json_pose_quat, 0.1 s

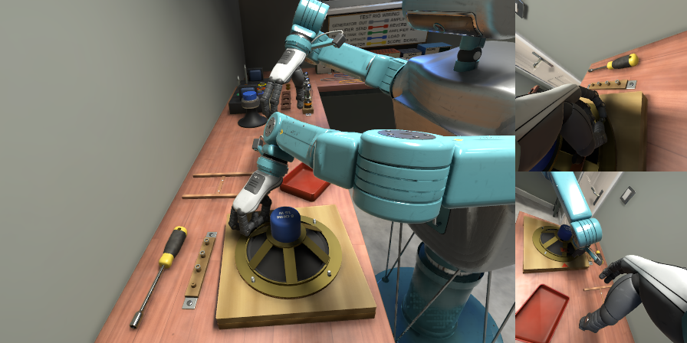R 459 -136 1063, 0 0 -100, 83 56 0, 81, tips 15 -1 124, 21 94 126, 4 95 126. L 580 71 877, 0 0 -100, -76 -65 0, 0, tips 11 -38 106, 24 -55 108, 7 -44 76. Base. Camera 575 529 1310, -3 -85 -53, -99 10 -10
{"right": {"position": [0.459, -0.136, 1.063], "rotation": [0.000, 0.469, 0.883, -0.001], "gripper": 0.081, "thumb": [0.015, -0.001, 0.124], "index": [0.021, 0.094, 0.126], "middle": [0.004, 0.095, 0.126]}, "left": {"position": [0.580, 0.071, 0.877], "rotation": [0.002, 0.907, -0.420, -0.001], "gripper": 0.000, "thumb": [0.011, -0.038, 0.106], "index": [0.024, -0.055, 0.108], "middle": [0.007, -0.044, 0.076]}, "base": [0.000, 0.000, 0.000]}

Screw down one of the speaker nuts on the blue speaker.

{"right": {"thumb": [0.015, -0.002, 0.124], "index": [0.021, 0.095, 0.126], "middle": [0.004, 0.096, 0.125]}, "left": {"position": [0.581, 0.072, 0.877], "thumb": [0.007, -0.035, 0.106], "index": [0.028, -0.058, 0.107], "middle": [0.007, -0.044, 0.075]}}
